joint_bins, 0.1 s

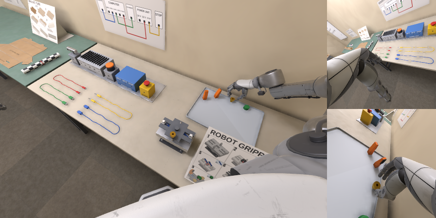R joints 38 78 -93 59 5 34 71, 547 -633 55, 0 0 -100, 86 52 0, 39, tips 14 23 134, 26 78 135, 7 79 135, -11 44 71. L joints 2 80 8 144 62 -82 53, 473 398 373, 0 0 -100, -100 0 0, 104, tips 9 10 133, 25 -112 135, 6 -113 135, -11 -113 131. Torso joints 841. Base. Camera 124 -23 730, 56 -18 -81, -30 -95 0

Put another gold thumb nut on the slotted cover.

126 125 129 124 129 129 126 97 128 128 128 128 128 128 128 128 128 128 128 128 128 128 128 128 128 128 128 255 128 128 128 128 128 128 128 128 128 128 128 128 128 128 128 128
